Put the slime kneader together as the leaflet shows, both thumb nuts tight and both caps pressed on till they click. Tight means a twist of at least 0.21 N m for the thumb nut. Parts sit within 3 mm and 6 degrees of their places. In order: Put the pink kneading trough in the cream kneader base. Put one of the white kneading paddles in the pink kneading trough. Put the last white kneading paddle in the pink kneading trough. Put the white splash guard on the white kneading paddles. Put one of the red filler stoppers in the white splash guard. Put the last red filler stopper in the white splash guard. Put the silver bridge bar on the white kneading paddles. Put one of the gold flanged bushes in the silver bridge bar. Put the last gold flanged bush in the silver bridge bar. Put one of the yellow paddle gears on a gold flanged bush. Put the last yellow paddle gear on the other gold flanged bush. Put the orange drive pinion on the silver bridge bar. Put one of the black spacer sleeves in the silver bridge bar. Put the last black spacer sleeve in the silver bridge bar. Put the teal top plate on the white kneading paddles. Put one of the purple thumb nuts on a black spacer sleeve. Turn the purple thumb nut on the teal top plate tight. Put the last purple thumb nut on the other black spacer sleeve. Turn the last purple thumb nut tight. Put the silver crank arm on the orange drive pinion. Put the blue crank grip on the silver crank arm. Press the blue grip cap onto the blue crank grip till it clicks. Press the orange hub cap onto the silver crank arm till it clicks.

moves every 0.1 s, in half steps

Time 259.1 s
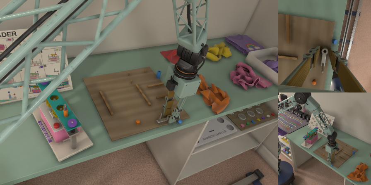C541 R562687428500600500544500410037e515508374

R500510500
hold
hold
R500500500500500500463
hold
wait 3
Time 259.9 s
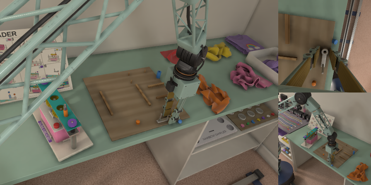C541 R562688428500600500544500410036e515509374

hold
hold
hold
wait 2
R500486500
R497470499
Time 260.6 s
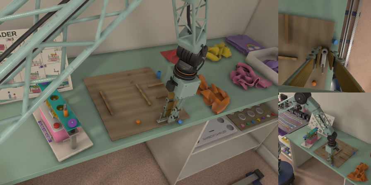C541 R562687428500600500544500410024e515509374

R487440494500506500500
R472420489500514500500
R447404479500524500500
R423402472498534501500
R403412464497542503500
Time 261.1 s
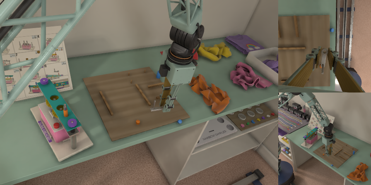C541 R550665423502600502525501403024e504490367

R393420460497546503500
R387432457498546505500
R383438457496548506500
R380446456496548506500
R378452455496548506500
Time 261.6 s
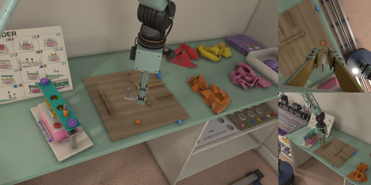C541 R520649412502600502483502402024e483469356

R377456453498548505500
R375458453498548507500
R373464452498548507500
R373466452498548507500
R373470452498548505500
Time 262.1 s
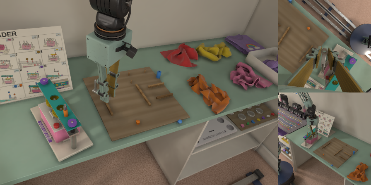C541 R488639400503600503443504418024e462454345

R373474452496546506500
R380480454497542508500
R391486460498536507500
R411494468498526507500
R430502473498516505500
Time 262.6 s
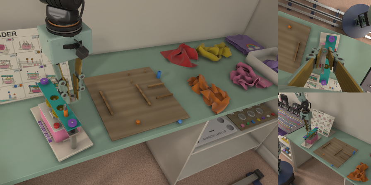C541 R461635390502600502420503439024e444446337

R458510484
R480514493498502505500
R493512498
hold
hold
